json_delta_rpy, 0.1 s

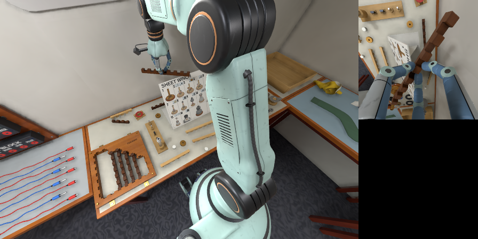R 553 -9 328, 5 -5 -100, 80 -60 7, 17, tips 0 -16 148, 14 9 147, -15 9 148. Base. Camera 35 176 693, 48 -27 -83, -48 -88 0

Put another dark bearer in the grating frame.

{"arm": {"grip": 0.01}, "base": {"forward": 0.3, "left": 11.4, "turn_left": 0.0}}
